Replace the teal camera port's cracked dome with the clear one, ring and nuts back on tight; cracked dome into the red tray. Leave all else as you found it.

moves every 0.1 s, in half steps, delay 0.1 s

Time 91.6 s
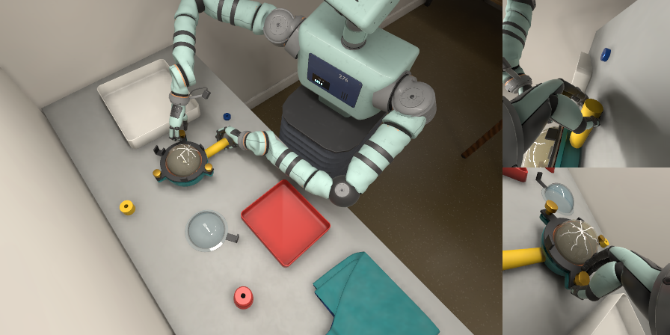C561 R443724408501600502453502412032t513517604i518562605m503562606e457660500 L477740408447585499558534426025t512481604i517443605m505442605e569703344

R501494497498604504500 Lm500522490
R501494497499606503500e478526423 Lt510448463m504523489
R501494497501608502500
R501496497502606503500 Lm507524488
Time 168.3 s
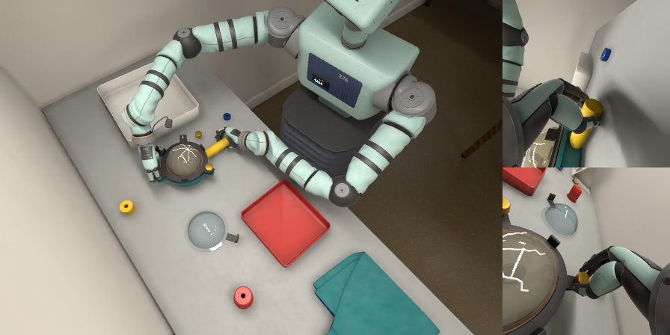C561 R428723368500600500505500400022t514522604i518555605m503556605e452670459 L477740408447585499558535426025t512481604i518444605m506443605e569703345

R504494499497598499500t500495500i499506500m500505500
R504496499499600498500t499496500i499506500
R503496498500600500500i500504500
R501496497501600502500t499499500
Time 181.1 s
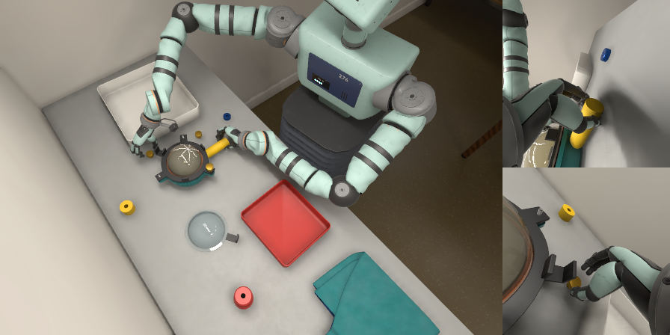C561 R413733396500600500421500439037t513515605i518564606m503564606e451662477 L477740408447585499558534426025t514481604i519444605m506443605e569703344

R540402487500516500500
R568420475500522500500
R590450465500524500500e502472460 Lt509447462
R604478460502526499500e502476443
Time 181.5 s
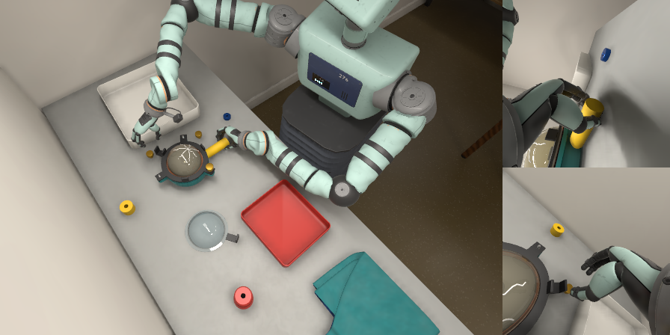C561 R420714393500600499414499449037t513515605i518564606m503564606e452653478 L477740408447585498558534426025t514481604i519444605m506443605e569703345

R610492459502526499500
R613496459502526499500
R613498459500524500500
R611500460500524500500
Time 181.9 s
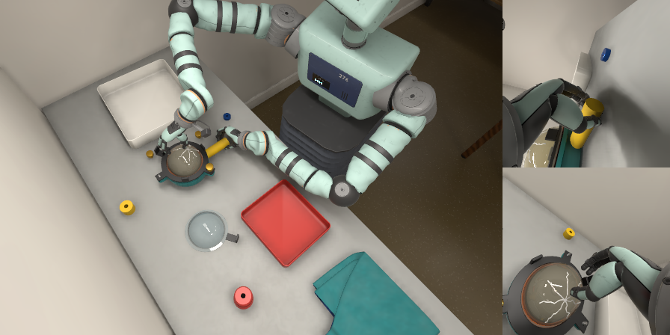C561 R446711383500600499405500470037t513515605i518564606m503564606e453649464 L477740408447585499557534426025t514481604i519444605m506443605e569703345

R608510460503528501500
R599524464503528501500
R565538478500524500500
R528544491499516498500
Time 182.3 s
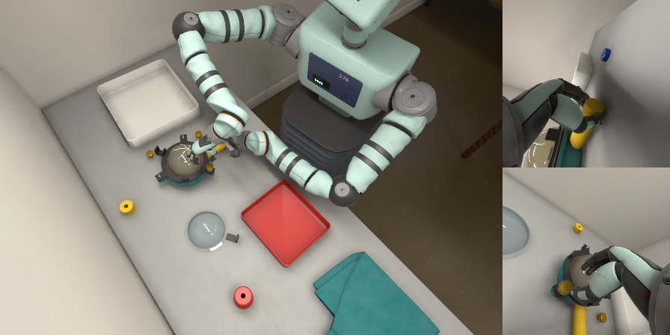C561 R466715375499600500401500487037t513515605i518564606m503564606e459646442 L477740408447585499557534426025t514481604i519444605m506443605e569703345

R507536500499510498500
R502522503500506500500
R501512502
R503506501500502500500
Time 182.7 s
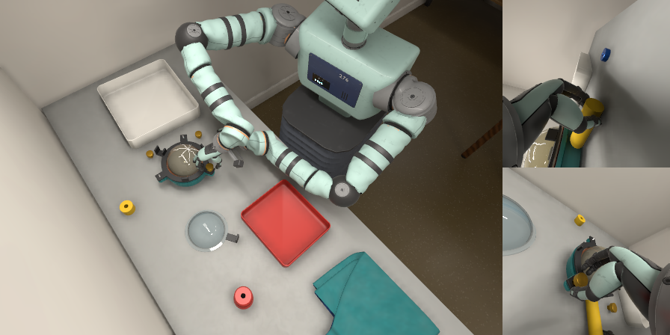C561 R469723374500600500400500496037t513515605i518564606m503564606e461650436 L477740408447585499557534426025t514481604i519444605m506443605e569703345

hold
hold
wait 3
Rt500507500i499494500m500494500
R502494503
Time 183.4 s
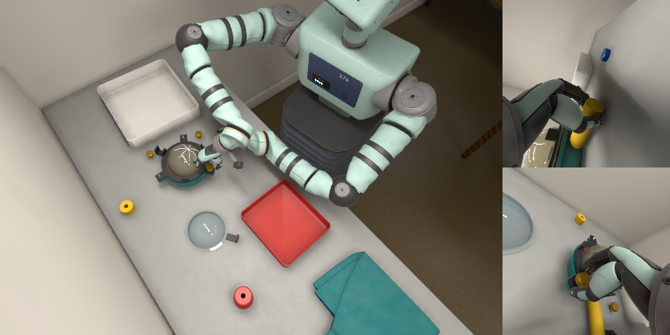C561 R469724374500600500400500497036t513515605i518564606m503564606e461650436 L477740408447585499557534426025t514481604i519444605m506443605e569703345

Ri500494500m500494500 Li496535479
Rt500505500i500494500m500494500
Rt500505500i500494500m500494500
Ri500494500m500494500
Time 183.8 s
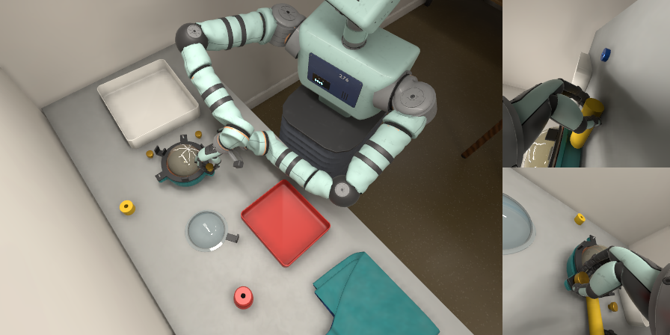C561 R469724374500600500400500497023t513522605i518557606m503557606e461650436 L477740408447585499557534426025t515481604i519444605m506443605e569703345

Rt500505498i500495498m500497498
Rt501516495i499489496m501494497
Rt503527489i499483493m501491495
Rt503529488i499482493m501490496
Ri499481493m500489496
R501496502500498500500
R501496502500488500500
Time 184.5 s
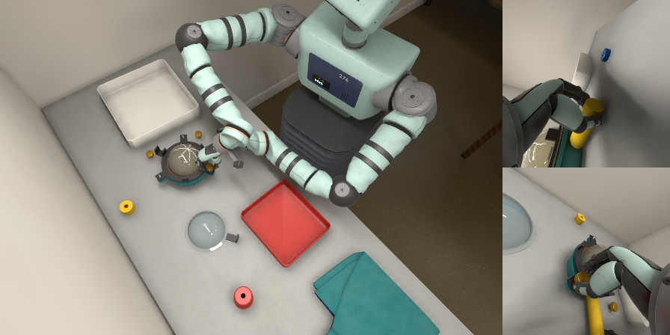C561 R469724374500600500400500497018t513524604i518554605m503555605e461650436 L477740408447585499557534426025t515481604i520444605m506443605e569703345

R502496503500474500500
R504498502500438500500
R504498502500402500500e460530586
R502498503499386498500
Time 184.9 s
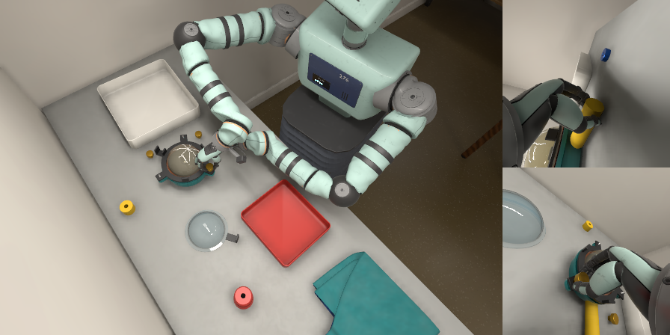C561 R469724374500600500404500472017t514524604i517554605m502554605e458653442 L477740408447585499557534426025t515481604i520444605m506443605e569703345

R502498503499382498500
R502498503498386501500
R502498503500390500500t500528488m502491496
R502498503499398498500
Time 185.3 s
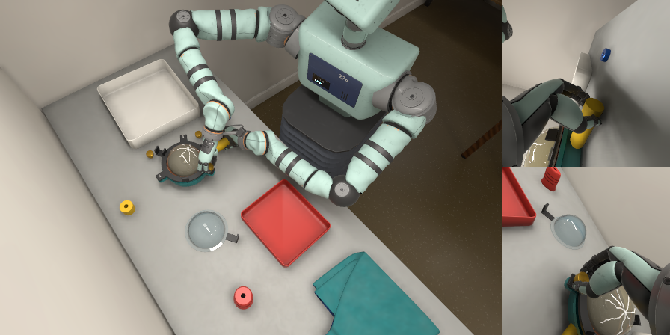C561 R469724375500600501458501409017t515524604i517554605m502553605e452657461 L477740408447585498557534426025t515481604i520444605m506443605e569703344

R501498502499408498500
R500498500499410498500e497530499
R500498500499402498500
R500496500499392498500
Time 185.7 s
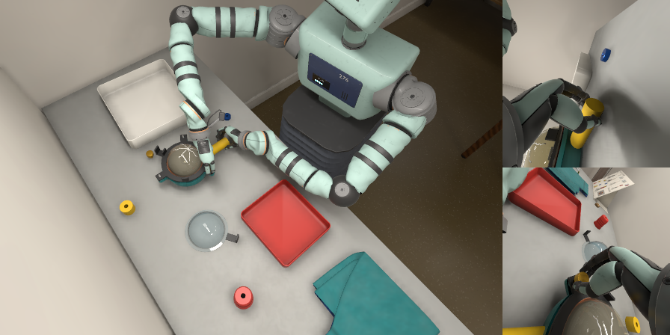C561 R469724375499600501530501404017t514524604i517554605m503554605e452659466 L477740408447585498557534426025t515481604i520444605m506443605e569703344

R500496500499386498500
R502496499499392498500
R503496498499432498500t499527488
R504496499500474500500
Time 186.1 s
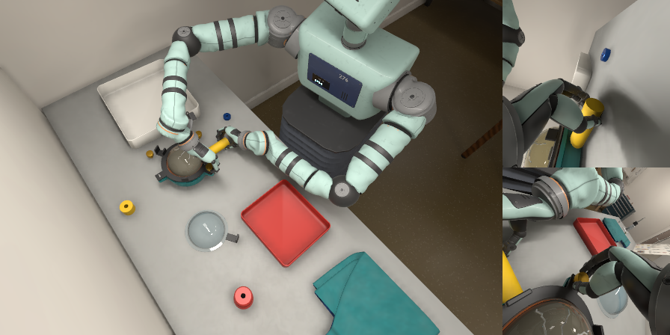C561 R469724375500600500590500456017t514524604i517554605m503554605e453669455 L477740408447585498557534426025t515481604i520444605m506443605e569703344

hold
R504496499500500500500
Rt500521492i500486495m500492497
R503496501500504500500t500508498i500495499m500497499
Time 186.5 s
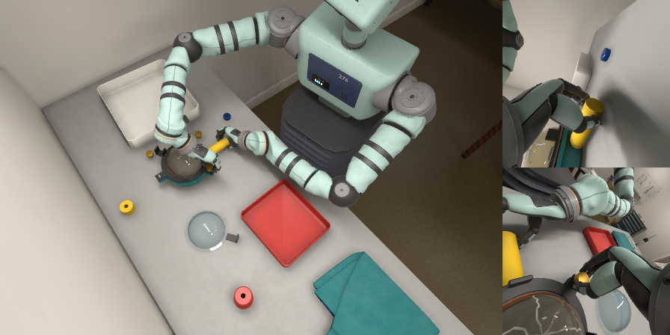C561 R469724375500600500594500467018t513524604i517554605m503554605e454670452 L477740408447585498557534426025t515481604i520444605m506443605e569703344

R501496502500514500500t500499500i500501500m500501500
R501498502501554502500t500499500i499502500m500502500
R503498501501594502500t500498500i499502500m500502500e487472562
R501496502500610500500t500498500i499502500m500502500
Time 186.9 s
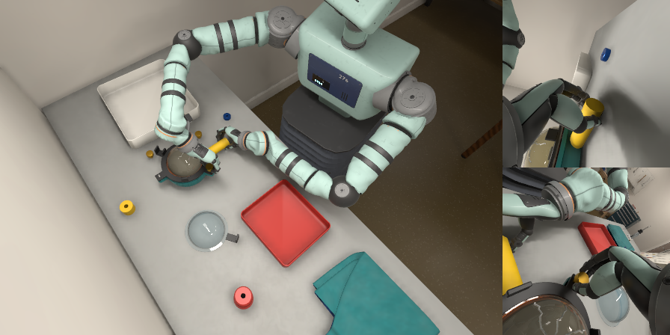C561 R469724375500600500586501449022t513522604i518556606m503556606e453669456 L477740408447585499557534426025t515481604i520444605m506443605e569703344

R501496502498612501500t500495500i500504500m500505500
R504496499497602499500t500495500i500505499m500506499
R507494500497592499500i501504499m500504499
R507496500500590500500i500502500e502494489
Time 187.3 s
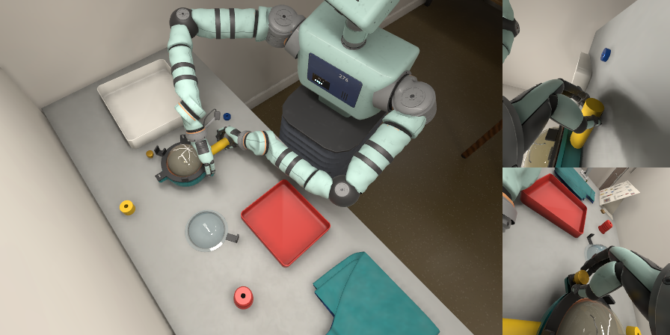C561 R469724375500600501523501403030t513518604i517561606m503561606e452658466 L477740408447585499557534426025t515481604i520444605m506443605e569703344

R504496499498598501500e500518478
R502496499498608501500i500499500
R502494496498614501500
R502494496499616503500t499500500
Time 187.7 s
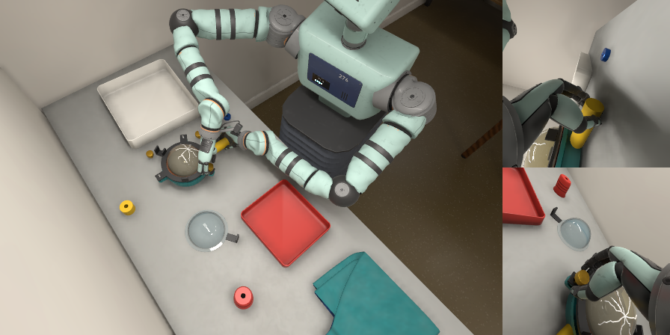C561 R469724375502600501451501413033t513517604i517563606m503562605e452659462 L477740408447585498557534426025t515481604i520444605m506443605e569703344

R503496498501618504500
R503496501502606503500e544460395
R503494501502562503500
R503492501502520503500
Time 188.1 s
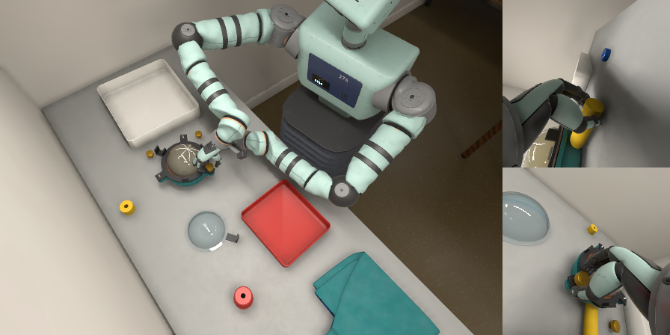C561 R469724375502600499402501480033t512517604i518562605m503562605e458654442 L477740408447585499557534426025t515481604i520444605m506443605e569703344

hold
R501496502501500502500
Rt500503500i500497500m500497500
R503498501t500505500i500495500m500496500
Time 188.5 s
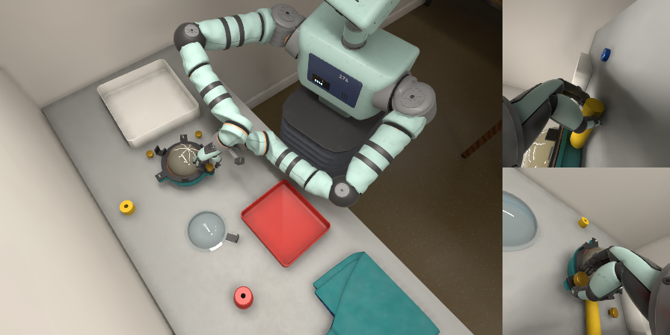C561 R469724375500600500401500489033t512517604i518562605m503562605e459652439 L477740408447585498557534426025t515481604i520444605m506443605e569703344

R504498499m500496500
Rt500504500i500495500m500496500
Rt500504500i500495500m500496500
Rt500504500i500495500m500496500
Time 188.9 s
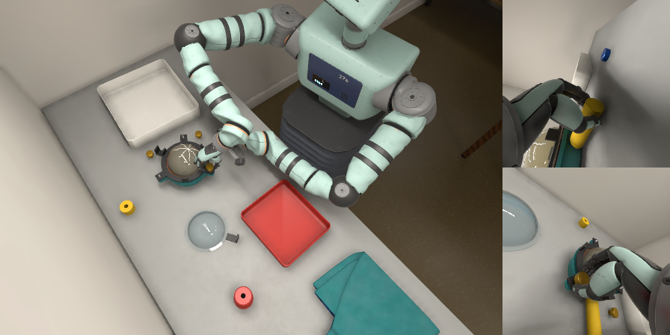C561 R469724374500600500401500489024t513521604i518557605m503558605e460652438 L477740408447585499557534426025t515481604i520444605m506443605e569703344

Rt500499500i500501500m500496500
Rt500501499i500498499m501500500
Rt501508498i500494498m500499499
Rt501514496i500490497m500497498
Rt501512497i499491498m500497499
Ri499492498
hold
Rm500497499
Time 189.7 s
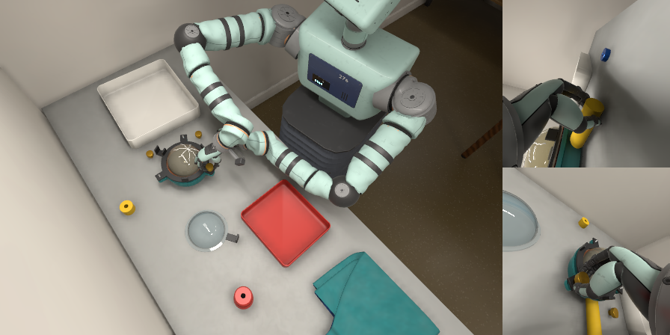C561 R469724374500600500401500489020t513523604i518555605m503555605e460652438 L477740408447585499557534426025t515481604i520444605m506443605e569703344

Rt501512497i500491498
hold
R502496503500490500500m500496499
R504496502500452500500i499491497
R504496502500416500500t501514496i499490497
R502496503500400500500t501515495i499489496m501496498
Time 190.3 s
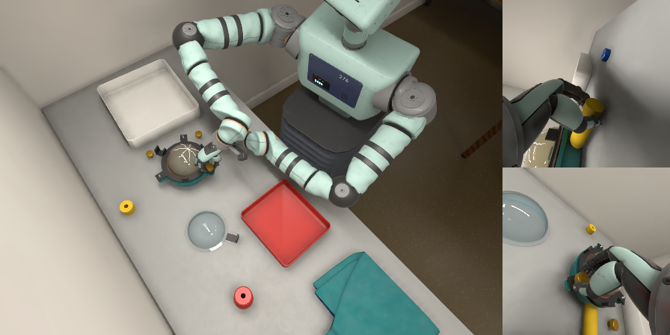C561 R469724374500600500406500465019t513524604i518554605m503555605e458653442 L477740408447585499557534426025t515481604i520444605m506443605e569703344

R502496503500396500500
R504496502499394498500e482510583
R504498502499394498500t500515496
R502496503499400498500
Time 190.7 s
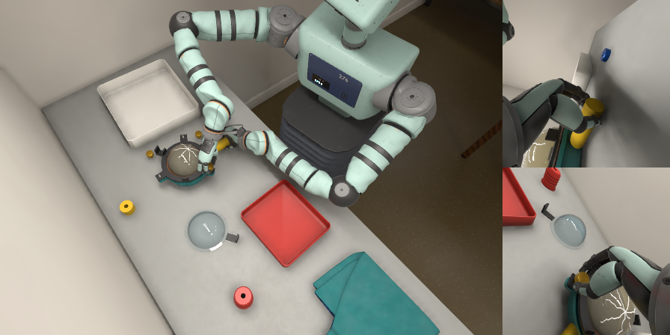C561 R469724375500600501458501409018t513524604i518554605m504555604e452658460 L477740408447585499557534426025t515481604i520444605m506443605e569703344

R502496503499406498500
R500496500497410499500e498518508
R500496500497410499500
R500496500497406499500
